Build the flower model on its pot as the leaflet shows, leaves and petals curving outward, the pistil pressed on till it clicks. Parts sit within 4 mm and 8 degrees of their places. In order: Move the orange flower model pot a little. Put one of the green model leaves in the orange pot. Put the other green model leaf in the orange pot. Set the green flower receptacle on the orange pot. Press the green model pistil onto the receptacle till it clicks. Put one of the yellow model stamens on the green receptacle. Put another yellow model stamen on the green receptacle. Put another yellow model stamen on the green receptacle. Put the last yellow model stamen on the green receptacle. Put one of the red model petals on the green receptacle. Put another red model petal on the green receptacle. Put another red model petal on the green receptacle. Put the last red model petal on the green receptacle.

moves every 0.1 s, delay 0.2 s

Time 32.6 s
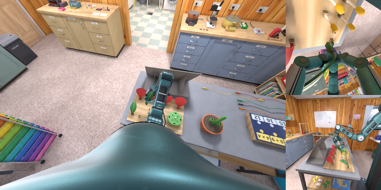C558 R511665340446578469455442432000t500488652i506503650m494503652e515634288

R518492513500520503500i482489486m516488488
R518493512500519504500i482488486m516488488
R518494511500519504500i482488486m516488488
R518495510500520504500i482488486m516488488
R518495510499519504500i482488486m516488488
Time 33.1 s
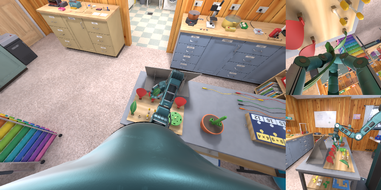C558 R521660349433574493437439453000t500488652i506503650m494503652e523632289

R518495510499519504500i482488486m516488488
R518495510499519504500i482488486m516488489
R518496509499519504500i482488486m515488489
R519497508499520504500i482488486m515488489
R519497507499520503500i482488486m515488489
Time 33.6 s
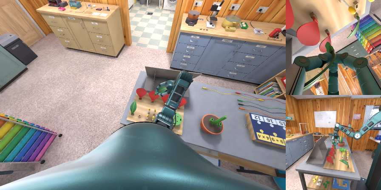C558 R530657355430569516429433478000t500488652i506503650m494503652e528631288

R520497507499519503500i482488486m515488489
R520497507499519504500i482488486m515488489
R520497506499519504500i482487485m515488489
R520498505499519504500i482487485m515488489
R520498505498520504500i482487485m515488489
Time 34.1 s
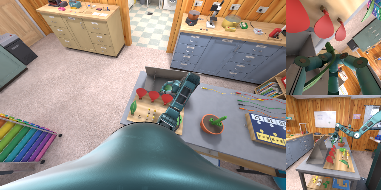C558 R540656359434565537430429502000t500488652i506503650m494503652e531630287

R520498504498520504500i482487485m515488489
R521498504499519504500i482487485m515488489
R521499503499519504500i482487485m515488489
R520499503499519504500i482487485m515488489
R520499502499519504500i482487485m514488489
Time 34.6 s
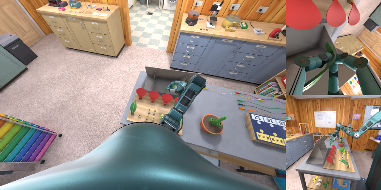C558 R551655362446562557441424526000t500488652i506503650m494503652e534630285

R521499501499519504500t500518490i481487485m514488489
R521499500499520504500i481487485m514488490
R521499500499520504500i481487485m514488490
R521499500499519504500i481487485m514488490
R521499499499519504500i481487485m514488490
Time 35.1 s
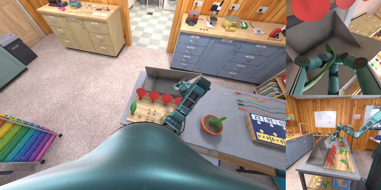C558 R562654363464560572459421546000t500488652i506503650m494503652e535630284

R521499498498519504500i481486485m514488490
R521499498498520504500i481486485m514488490
R521499498499520503500i481486484m514488490
R520500497499519503500t500517491i482487485m520488485
R520500496499519504500i482487485
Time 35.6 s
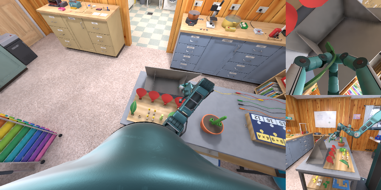C558 R574654363487560579484420558000t500488652i506503650m494504652e537630283

R521500495499519504500t500518490i483490487
R521500494499520503500
R520500494499520503500
R520499494499520503500
R520500493499519504500
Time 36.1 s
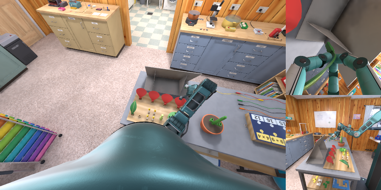C558 R585654361511561578510421560000t500488652i506503650m494503652e538629282

R519500492499519504500
R515499494499515503500
R507499497499508501500
hold
hold
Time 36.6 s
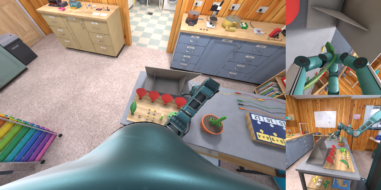C558 R596654357532564570534423554000t500488652i506503650m494503652e540628283

hold
hold
R508500496500508501500
R515500493500515503500
R519500490499519503500
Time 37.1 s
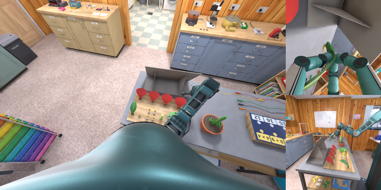C558 R596654357534564569536424554000t500488652i506503650m494503652e540628283

R518500490499520503500
R518500489499520503500
R517499489499520503500
R517499488499520503500
R516500487499519503500
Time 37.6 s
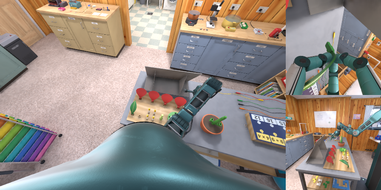C558 R606654351552568553556427539000t500488652i506503650m494503652e543625285

R516500487499519503500
R515500486498519503500
R514499486498520503500
R513500486499520503500
R512500485499520503500
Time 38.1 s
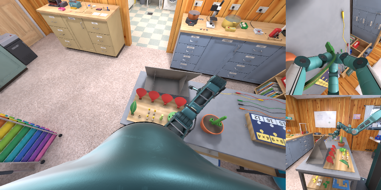C558 R614654345562571533569431520000t500488652i506503650m494503652e546622286

R512500484498519503500
R511500484498519503500
R511500484498519503500
R509500483498520503500
R508500483498519503500
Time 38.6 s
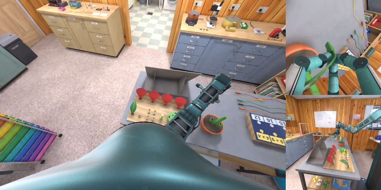C558 R621654336565575508576435496000t500488652i506503650m494503652e550618288

R506501483498519503500
R505500482497519503500
R503501481497519503500
R502501481496519504500
R500502481495519504500
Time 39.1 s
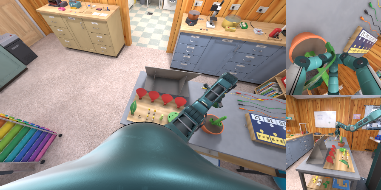C558 R625655325558579480573439470000t500488652i506503650m494503652e555611289

R497502481495518504500
R492506481493517505500
R489509482492514506500
R490512488494509504500
R494514494497504502500
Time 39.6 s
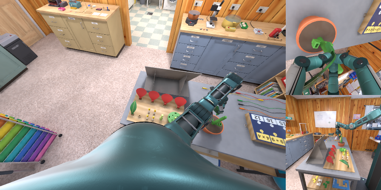C558 R623657314541579455565440454000t500488652i506503650m494503652e559605291

R497510498498501501500
hold
hold
hold
R500501501500500501500
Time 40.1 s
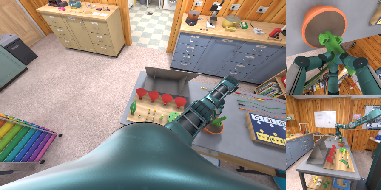C558 R620661311536578449564440453000t500488652i506503650m494503652e559604291

R499503501
R500504500
R499505500
R500504500
R500505500
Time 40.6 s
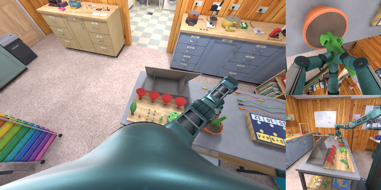C558 R620663312535578449565440453000t500488652i506503650m494503652e560603291

R500505500
R500505500
hold
hold
hold
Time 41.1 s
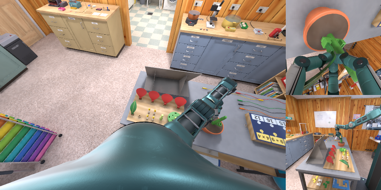C558 R620665312535578449565440453000t500488652i506503650m494503652e560603292

R500502500
R500504500
R500505500
R500505500t500513493i486492491m515491490
Rt500505498i495497497m505497497
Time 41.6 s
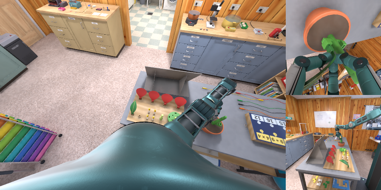C558 R620666312535578449565440453000t500488652i506503650m494503652e560602292

R500501501t500499500i501500500m499500500
Rt500499500i501501500
Rt500499500i501501500m499501500
Rt500498499i502501499m498501499
Rt500495499i506503500m494504500
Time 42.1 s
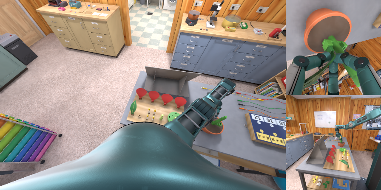C558 R620667312535578449565440453005t500485653i507504651m493504652e561602292

Rt500489500i513507501m486508500
Rt500492501i511506502m489507501
Rt500497500
R499499500m498501500
R495496505t500501500
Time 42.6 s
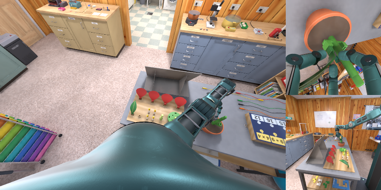C558 R620667312535578449565440453030t500476653i519511652m480511652e560602292

R490491511
R485486518
R481484523
R476481528
R474481530500500500500
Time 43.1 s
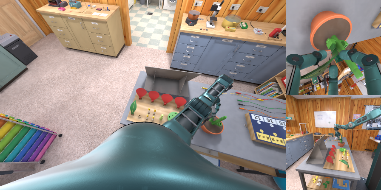C558 R616663317535578449565440453030t500477653i520511652m480512652e558603294

R481488526502494498500
R490496519504487497500
R496503512504483496500
R499504509504482496500
R499505509504481496500
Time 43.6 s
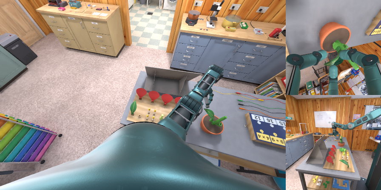C558 R607657330546579459569439460030t500477653i520511652m480512652e549608298

R499505510503481496500
R498506511503480497500
R497506512503480497500
R496506512503481497500
R496505511502481497500
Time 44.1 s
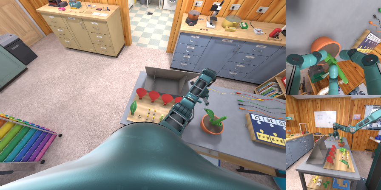C558 R607660337561578483576437482030t500477653i520511652m480512652e543618294

R495505512502480498500
R494505512502480499500
R493505513502481499500
R491505513502481498500
R490505513502481498500
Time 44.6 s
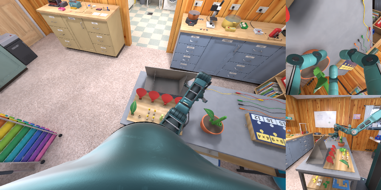C558 R604662343565576506576435504030t500477653i520511652m480512652e540623291

R489505512502480499500
R489504512502480500500
R488504512501480500500
R487503513501481499500
R484503513502480499500
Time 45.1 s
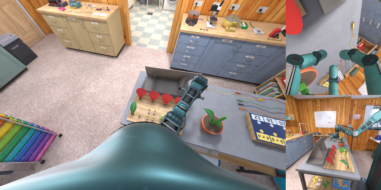C558 R598665351559574533568433530030t500477653i520511652m480512652e536627288

R483503512502480500500
R482502512502480500500
R481503511501481500500
R480503511501481500500
R480502511502480500500
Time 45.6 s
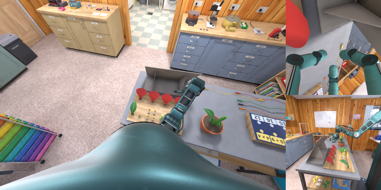C558 R590666358545572552554431548030t500477653i520511652m480512652e534629286

R479501510502480501500
R477501509502481501500
R476501508502481500500
R476501507503480500500
R475500506503480501500
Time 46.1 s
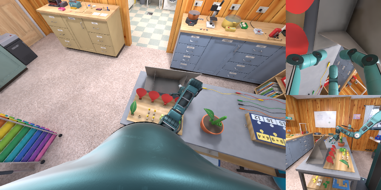C558 R576667364521570568533429563030t500477653i520511652m480512652e532631285

R474499506503480501500
R474500505503481501500
R473500504503481501500
R473500502503481500500
R472499501504480500500
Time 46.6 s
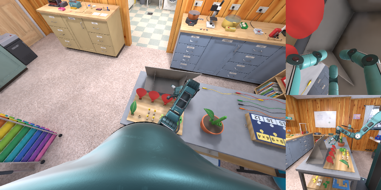C558 R562667367495566575511426567030t500477653i520511652m480512652e530633284

R474499501504482501500
R484499500502488501500
R494500500
hold
hold
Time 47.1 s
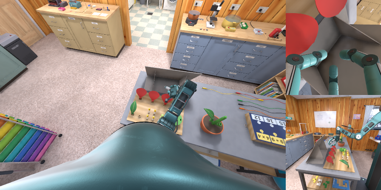C558 R552667367476563574495423564030t500477653i520511652m480512652e528634283

hold
hold
R489500499502493500500
R478499498504485500500
R472499497505481500500
R472499496505480500500
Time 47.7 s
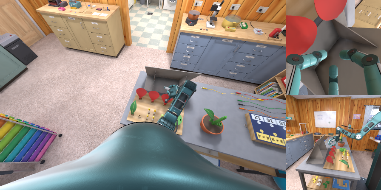C558 R547667366468561573489422561030t500477653i520511652m480512652e527634283

R472500495505480500500
R473499495505481500500
R473499494505481500500
R474500493505481500500
R475500491506481500500
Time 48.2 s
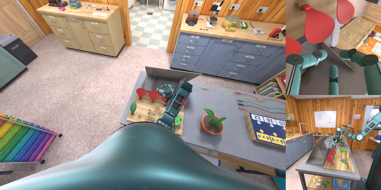C558 R534666364447556564471417548030t500477653i520511652m480512652e525635282

R476500491506481500500
R477500490506481500500
R477501490506481500500
R478501489507481500500
R479501489507481500500
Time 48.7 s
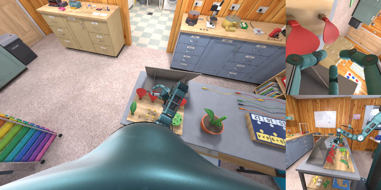C558 R520666359428550548458413527030t500477653i520511652m480512652e523637281

R481502489506482499500
R482502489506482499500
R483502489507481499500
R484503489507481499500
R485504489507482499500
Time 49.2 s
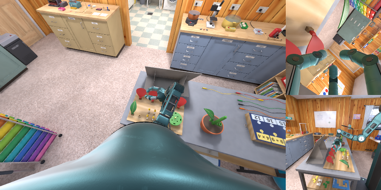C558 R509667352415546526452412501030t500477653i520511652m480512652e520638280

R486504489507482498500
R487505490507482498500
R488506491506481498500
R490506492506481498500
R491506493506481498500
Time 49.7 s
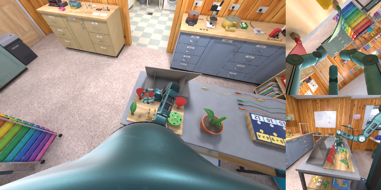C558 R501669346412547500455415472030t500477653i520511652m480512652e518638281

R492507493506482498500
R493508494506482498500
R493510496506481498500
R494510498505481498500
R495511500504481498500
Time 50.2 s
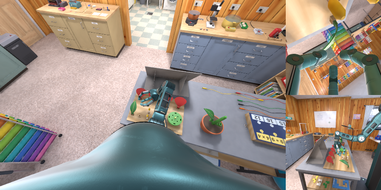C558 R498673342417551479464421451030t500477653i520511652m480512652e516637284

R496512501504482497500
R494513501503483497500
R493513500502486498500
R495508501501492499500
R498503500
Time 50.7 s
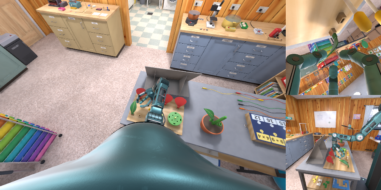C558 R495680341431556455481425436030t500477653i520511652m480512652e514632292

R500500500
hold
R499501499
R495504495
R490507491
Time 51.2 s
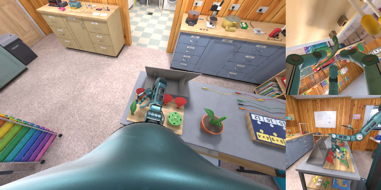C558 R494681341432557454483426435030t500477653i520511652m480512652e514632293

R485509487
R483509485
R483510485
R484510487
R487508491500501500500
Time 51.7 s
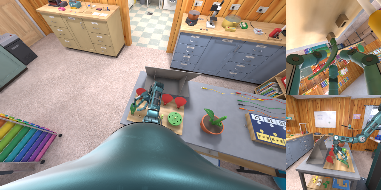C558 R487685335432557454482426435030t500477653i520511652m480512652e510637285

R491505493
R495503496
hold
hold
Rt500503500i498499500m502499500
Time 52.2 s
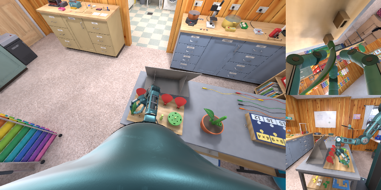C558 R483688331432557454482426435030t500477653i520511652m480512652e508639281

Rt500505500i496498500m504498500
Rt500505500
Rt500505500i496498500m504498500
Rt500505500i496498500m504498500
Rt500505500i496498500m504498500
Rt500505500i496498500m504498500
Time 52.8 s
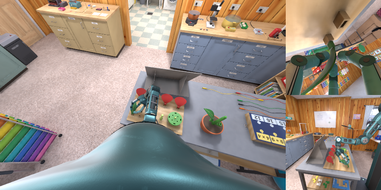C558 R483688331432557454482426435017t500484653i515509652m485509652e508639281

Rt500505500i496498500m504498500
Rt500506500i496498500m504498500
Rt500500499i498499500m501500500
Rt500507496i492495495m508495495
Rt500513492i484491490m516491490
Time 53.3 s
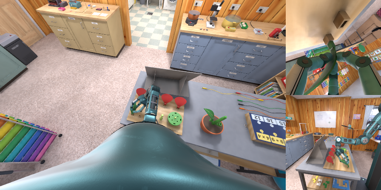C558 R483688331432557454482426435009t500489654i511507653m488507653e508639281

Rt500518490i480489486m520488486
R500497500t500519489i483490488m516491489
R500494500i485491489m514491490
R500491500t500518490m513491491
R500489500i486491490m513491491
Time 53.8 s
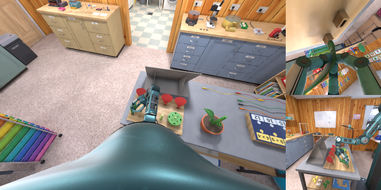C558 R483687331432557454482426435001t500489652i507504650m493504650e508639281

R500487500i486490490m513491491
R500486500i486490490m513491491
R500487500i487490490m513491491
R500490500i487490490m512490491
R500494500i487490490m512490491
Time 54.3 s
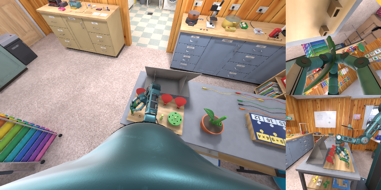C558 R483681331432557455482426435001t500489652i507504650m493504650e508639281

Rt500519489i487489490m512490491
Ri487489490m512490491
Ri488489490m512490491
R500499501i488489490m511489491
R502493504499500501500i488488490m511489491
R504485508498501502500i488488490m511489491
R509479514496503502500i488488491m511489492
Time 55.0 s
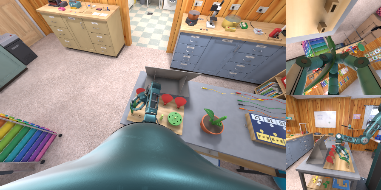C558 R483679332432557454482426435001t500489652i507504650m493504650e508639282

R513476518495504503500i489488491m511488492
R520472523495507503500i489488491m510488492
R527470525496509502500i489487490m510488491
R534470525496511501500i489487490m510488491
R540470525497513500500t500520488i489487490m510488491
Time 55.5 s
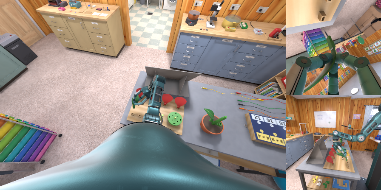C558 R488668339426551455481421442001t500489652i507504650m493504650e513633291

R544473522498514499500i490487491m509488492
R547475520499515498500i490487491m509488492
R549478516500516498500i490487491m509488492
R551479513501517497500i490487491m509488492
R552482510502517497500i490487491m508488492
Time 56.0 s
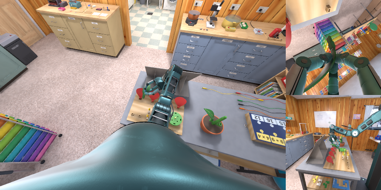C558 R509653352418549472468419451001t500489652i507504650m493504650e525622300

R553484508503517497500i491487491m508488492
R554486505503517496500i491487492m508488493
R555487503503518496500i491487492m508488493
R556488500504518496500i491487492m508488493
R555489498505518496500i491487492m507487493
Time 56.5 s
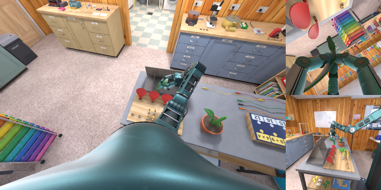C558 R539644358416555502449423462001t500489652i507504650m493504650e542615298

R555491495505518497500i492487492m507487493
R555492493505519497500t500521487i492486492m507487493
R555493491505519497500i492486492m507487493
R554494488505518497500i492486492m507487493
R554496485505518497500i492486492m506487493
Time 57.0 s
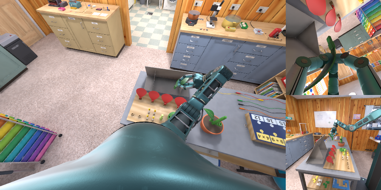C558 R566639358424557531435428474001t500489652i507504650m493504650e552612292

R553496484505518497500i493486492m506487493
R552497481505519498500i493486492m506487494
R551498479505519498500i493486492m506487494
R550499476505518498500i493486493m505487494
R549499473505518499500i493486493m505487494
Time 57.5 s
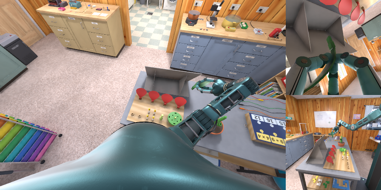C558 R597637350444556561426433493001t500489652i507504650m493504650e563610280

R548501470505518500500i493486493m505487494
R545503467505517500500i493486493m505487494
R542503463504517500500i493486492m505487494
R539505460502517501500i493486492m505487494
R534508456500516502500i493486492m505487494
